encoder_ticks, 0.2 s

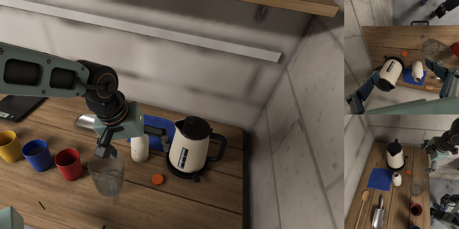R joints -55 -3 -33 126 -13 39 -31, 431 121 277, 33 1 -94, -83 48 -29, 138. Torso joints 430. Camera 283 -209 764, 43 59 -68, 86 -51 10
1424,2015,1671,3480,1905,2490,1690,138,430

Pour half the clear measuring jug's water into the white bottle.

1479,2025,1644,3526,1996,2405,1882,138,430
